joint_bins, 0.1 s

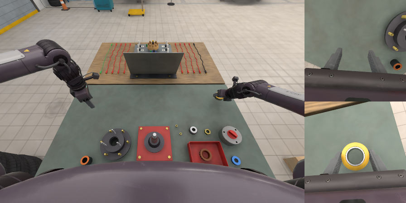R joints 81 65 -113 73 -29 -6 -71, 608 -489 63, 52 -8 -85, -14 -99 0, 61. L joints 111 61 -118 101 -78 8 -115, 469 334 193, 0 0 -100, -89 -45 0, 60. Torso joints 784. Base. Head 0 55. Camera 128 -2 684, 57 0 -82, 0 -100 0

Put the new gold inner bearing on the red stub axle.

131 133 130 146 124 122 123 119 128 128 128 128 128 128 128 138 128 128 128 128 128 128
